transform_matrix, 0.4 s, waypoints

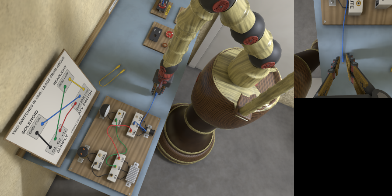R 377 184 952, 0 1 -100, 100 9 0, 21. Base. Camera 368 780 2127, 3 -41 -91, -90 -40 15
matrix: -0.092 0.996 -0.001 0.377 0.996 0.092 0.005 0.184 0.005 -0.001 -1.000 0.952; gripper: 0.021
base: 0.000 0.000 0.000

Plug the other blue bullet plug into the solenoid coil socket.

matrix: -0.092 0.996 -0.002 0.374 0.996 0.092 0.004 0.184 0.004 -0.001 -1.000 0.917
